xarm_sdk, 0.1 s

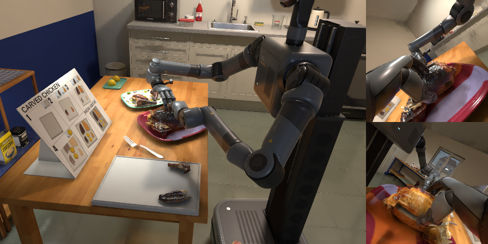R 491 -201 832, -25 53 -81, -25 77 59, 72, tips 16 5 124, 28 92 125, 6 94 125, -17 92 121. L 450 -104 834, 13 -55 -82, -25 78 -57, 60, tips 17 -9 124, 27 -85 125, 6 -86 124, -16 -85 121. Base. Camera 500 996 1411, -6 -88 -48, -100 4 5
right.set_servo_cartesian([491.3, -201.3, 832.3, 144.0, -3.6, -159.6])
right.set_gripper_position(634)
right.move_thumb(15.8, 4.5, 124.1)
right.move_index(27.7, 91.7, 125.3)
right.move_middle(5.6, 93.6, 124.9)
right.move_ring(-16.7, 92.4, 120.6)
left.set_servo_cartesian([449.6, -104.1, 833.8, -145.3, -2.1, -163.6])
left.set_gripper_position(529)
left.move_thumb(16.6, -9.1, 123.7)
left.move_index(27.0, -84.6, 124.8)
left.move_middle(5.6, -86.0, 124.1)
left.move_ring(-16.0, -85.2, 121.4)
base.move(0.0, 0.0, 0.0)

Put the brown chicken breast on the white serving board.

right.set_servo_cartesian([491.3, -198.7, 830.2, 144.6, -3.7, -159.7])
right.set_gripper_position(478)
right.move_thumb(21.0, 43.8, 117.1)
right.move_index(26.6, 71.1, 124.4)
right.move_middle(5.6, 82.8, 123.9)
right.move_ring(-16.7, 83.8, 121.7)
left.set_servo_cartesian([449.1, -105.6, 826.1, -146.7, -2.6, -163.7])
left.set_gripper_position(530)
left.move_thumb(16.8, -9.8, 123.1)
left.move_index(27.0, -84.5, 125.5)
left.move_middle(5.6, -86.2, 126.4)
left.move_ring(-16.5, -85.6, 121.4)
